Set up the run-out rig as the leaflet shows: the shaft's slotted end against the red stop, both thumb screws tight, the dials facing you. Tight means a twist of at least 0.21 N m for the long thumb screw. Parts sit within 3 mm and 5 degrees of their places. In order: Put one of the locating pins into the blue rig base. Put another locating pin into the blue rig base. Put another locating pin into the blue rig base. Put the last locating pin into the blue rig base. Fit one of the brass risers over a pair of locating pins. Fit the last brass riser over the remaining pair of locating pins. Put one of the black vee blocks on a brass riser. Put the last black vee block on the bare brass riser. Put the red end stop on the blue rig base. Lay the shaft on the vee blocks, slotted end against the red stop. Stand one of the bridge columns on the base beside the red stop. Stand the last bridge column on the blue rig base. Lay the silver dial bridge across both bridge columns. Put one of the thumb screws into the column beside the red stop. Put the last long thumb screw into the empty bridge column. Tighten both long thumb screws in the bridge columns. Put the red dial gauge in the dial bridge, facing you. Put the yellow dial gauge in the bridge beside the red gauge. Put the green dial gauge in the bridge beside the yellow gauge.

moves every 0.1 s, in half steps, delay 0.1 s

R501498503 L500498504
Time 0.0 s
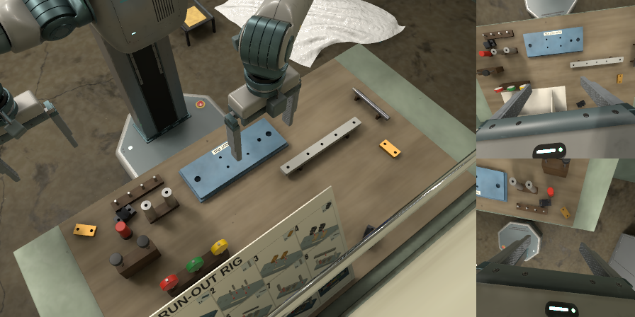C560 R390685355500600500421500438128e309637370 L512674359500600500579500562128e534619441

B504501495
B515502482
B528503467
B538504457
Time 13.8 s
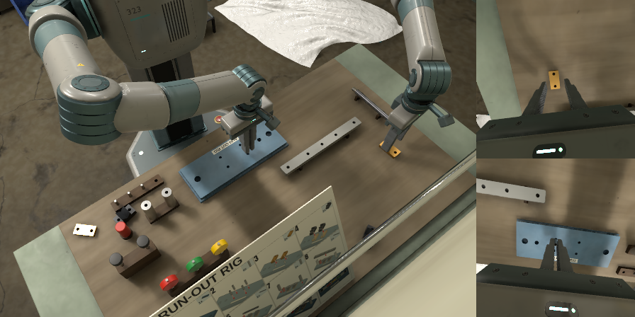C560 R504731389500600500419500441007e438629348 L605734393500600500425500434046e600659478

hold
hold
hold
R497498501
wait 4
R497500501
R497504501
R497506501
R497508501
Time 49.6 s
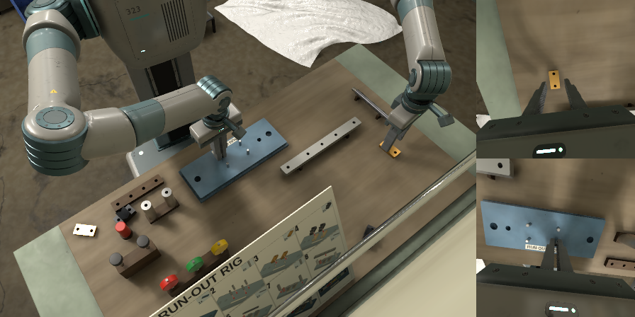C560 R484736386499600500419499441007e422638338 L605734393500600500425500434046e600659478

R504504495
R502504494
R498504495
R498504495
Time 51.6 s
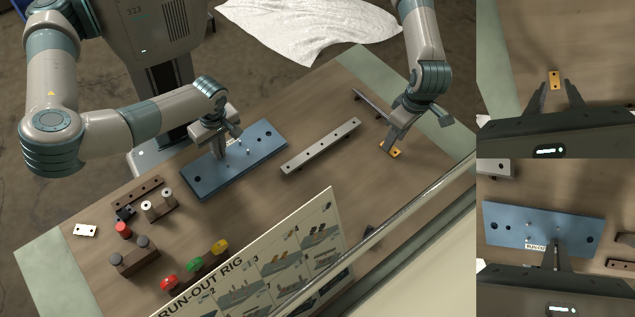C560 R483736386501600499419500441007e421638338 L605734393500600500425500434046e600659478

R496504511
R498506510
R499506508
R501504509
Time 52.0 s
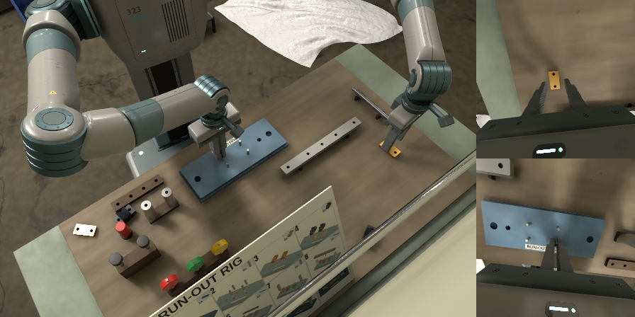C560 R484736386500600499419499441007e422637338 L605734393500600500425500434046e600659478

R503504508
R505504508
R506506507
R507504503
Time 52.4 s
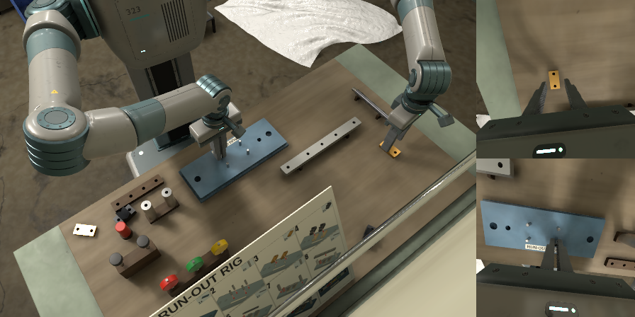C560 R484736386499600499419498441007e423638338 L605734393500600500425500434046e600659478

R506504500
R504504500
R501504498
R496504499
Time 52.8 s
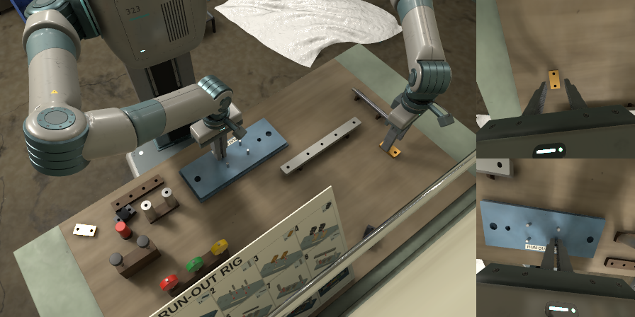C560 R484736386498600500419499441007e422638338 L605734393500600500425500434046e600659478

R494504498
R492504499
hold
R491504501
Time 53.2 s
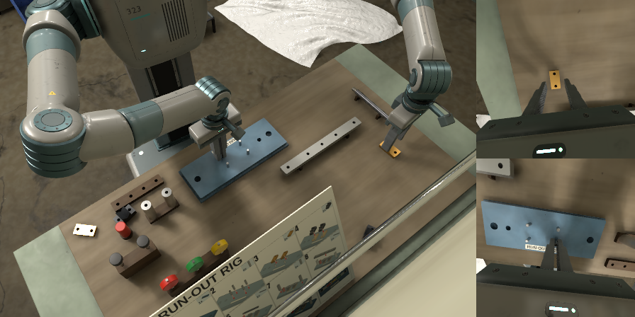C560 R484736386500600500419500441007e420638337 L605734393499600500425499434046e600659478

hold
R494506500
R494506498499502502500
R493504497
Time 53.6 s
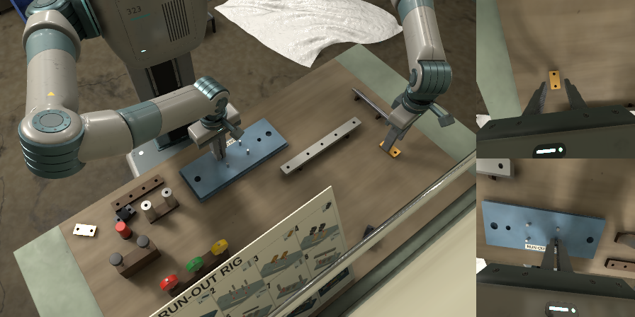C560 R484736386501600500419501441007e420638337 L605734393500600500425499434046e600659478

hold
R491506495
R490506492
hold
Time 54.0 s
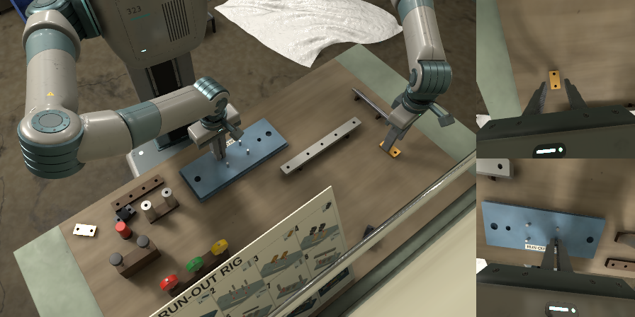C560 R484736386501600501419501441007e419639337 L605734393499600500425499434046e600659478

R488506493
R486506492
R498498499500500500500
hold
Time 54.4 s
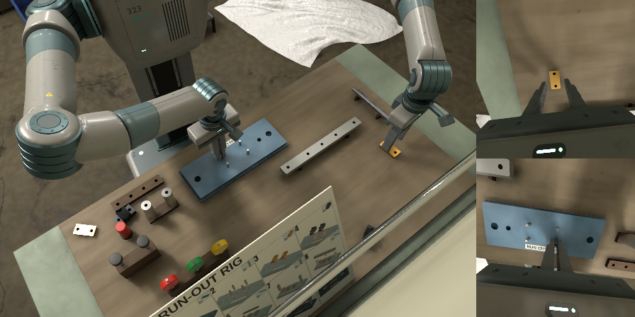C560 R484736386502600501419502441007e418639337 L605734393499600500425499434046e600659478

hold
hold
hold
R496500499498500499516
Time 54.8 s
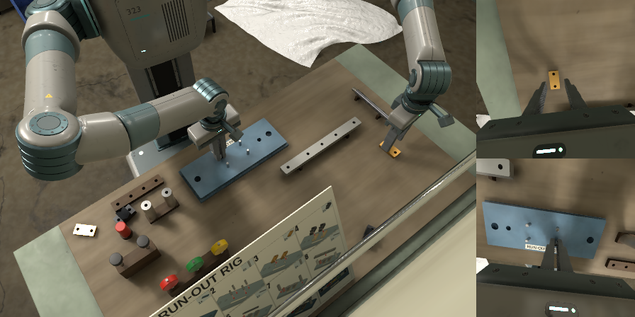C560 R484736386501600502419502441007e419639337 L605734393500600500425500434046e600659478

hold
hold
hold
hold
R497488501499500502500
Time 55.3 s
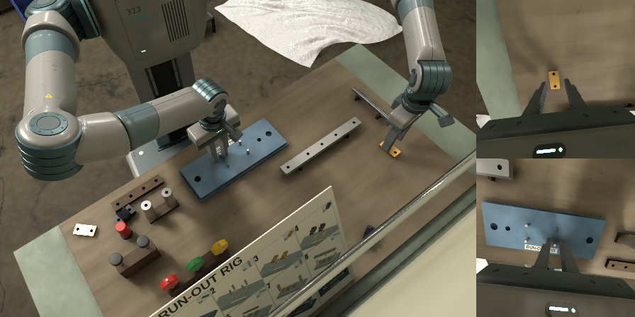C560 R483737385502600501419502441023e419639337 L605734393500600500425500434046e600659478

R496476500
R492458499497502501500
R483444494497504501500
R461442479497510501500
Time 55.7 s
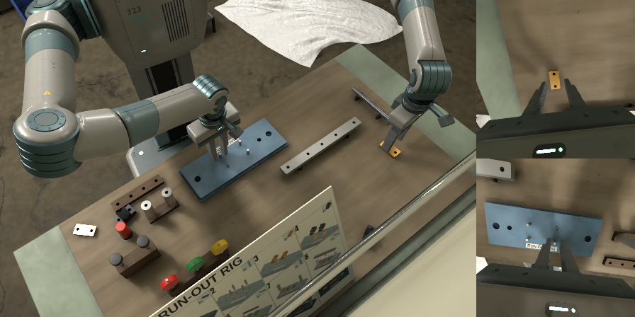C560 R483732385501600500419501442023e417634337 L605734393499600500425500434046e600659478

R433452464499516502500e419464488
R410460449500522500500e390470486
R399462444500524500540e376474489
R396466441500526500540e368484492
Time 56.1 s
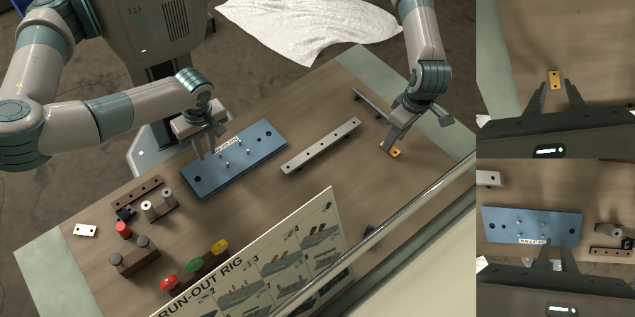C560 R471723378501600499413500451023e399628335 L605734393499600500425499434046e600659478

R394470440499526502540e366490498
R392478440501526503516e364500504
R392484440499526502500e363508510
R392492440500526500500e362514518
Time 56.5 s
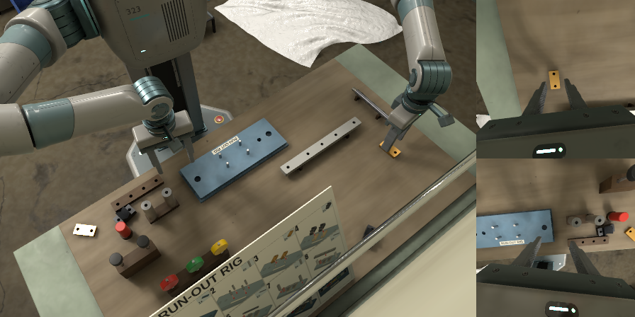C560 R452718367500600500406500466074e373627336 L605734393499600500425499434046e600659478

R391496439499526502500e367520524
R391498437499526502500e368524531
R391502439499526502500e372528537
R392510440499528502500e382532540
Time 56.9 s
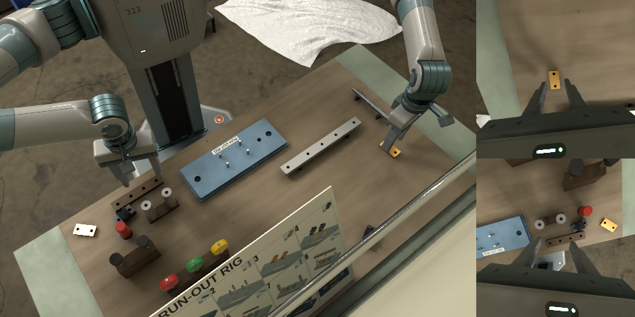C560 R432717355500600500402500482074e347631342 L605734393499600500425499434046e600659478

R394518440499528502500e389540543
R396530441499526502500e402546544
R398538442500524500500e409548547
R404542444497524501500
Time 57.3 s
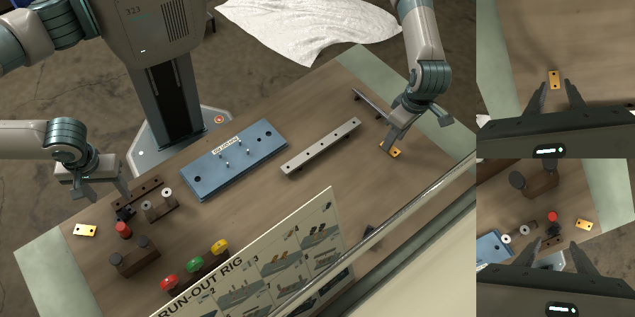C560 R413721344500600500400500499074e327639350 L605734393500600500425500434046e600659478

R409542448497522501500
R424540458497518501500
R440536466499514502500
R463532479499510502500
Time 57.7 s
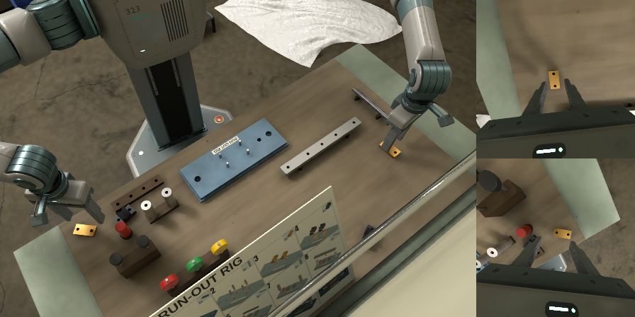C560 R398729335500600500401500512074e316647358 L605734393500600500425500434046e600659478

R483524489
R494514498
hold
hold
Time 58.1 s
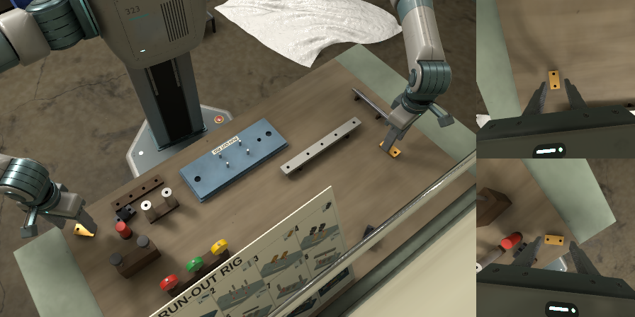C560 R394734333500600500401500515074e315648358 L605734393500600500425500434046e600659478

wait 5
R501498503
hold
hold
hold
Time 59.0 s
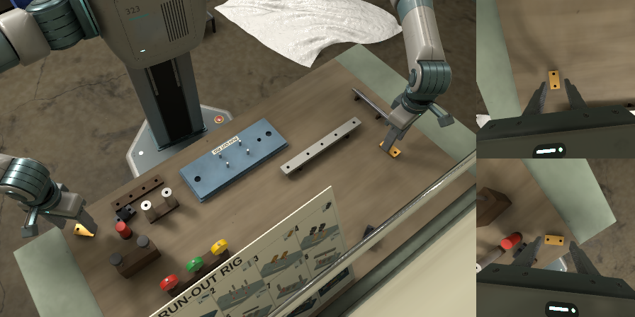C560 R394734333499600499401500515074e315648358 L605734393500600500425500434046e600659478

R501508503500498500500
R503520503501496498500
R505532504501496498500
R505538504500496500500e513504488
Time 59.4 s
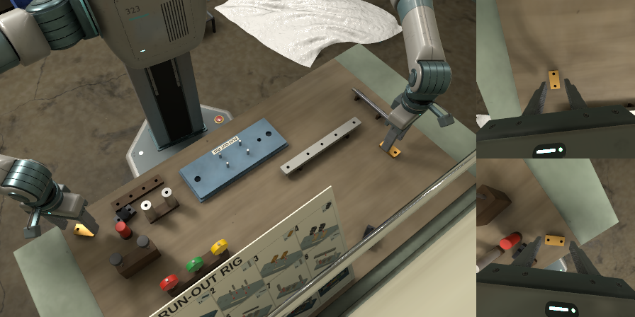C560 R395737333500600500401500514074e316649358 L605734393500600500425500434046e600659478

R502534505e513502488
R501524503
hold
R497504501
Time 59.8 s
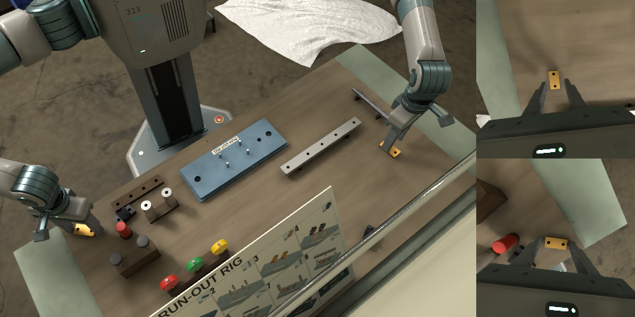C560 R396742333500600500401500512074e317650356 L605734393500600500425500434046e600659478

hold
R499500502500500500472
hold
hold
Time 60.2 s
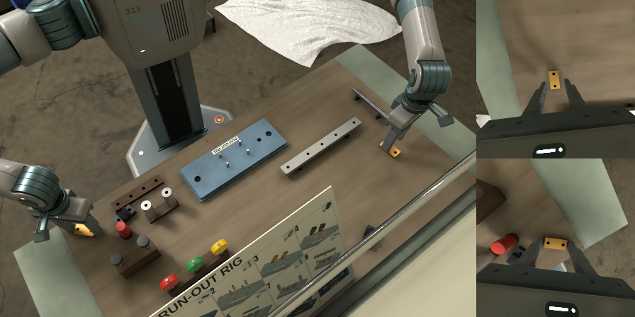C560 R395742333500600500401500512056e317650356 L605734393500600500425500434046e600659478

R499498502
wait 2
R499486502
R503472503
R517456511500504500500
R535444520500510500500
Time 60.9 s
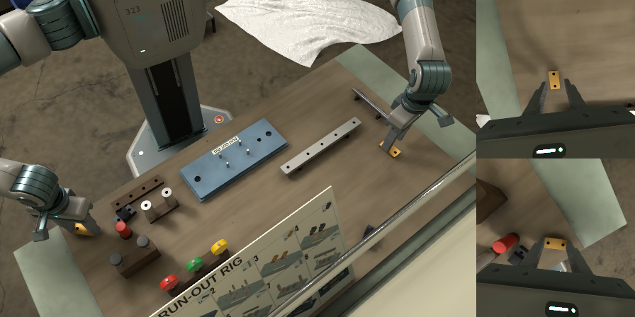C560 R396739333500600500401500513055e317649356 L605734393500600500425500434046e600659478

R558434533500516500500
R580432543500520500500e563452460
R592434550500524500500e578446453
R599438555501524498500e589446453
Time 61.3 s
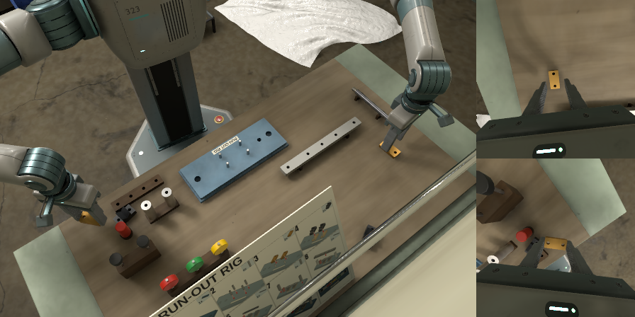C560 R407728339499600499403500523055e327641350 L605734393500600500425500434046e600659478

R600444558501526498500e599446454
R602452558501526498500e609450456
R606466560501528498500e619452458
R609478561501528498500e628458461
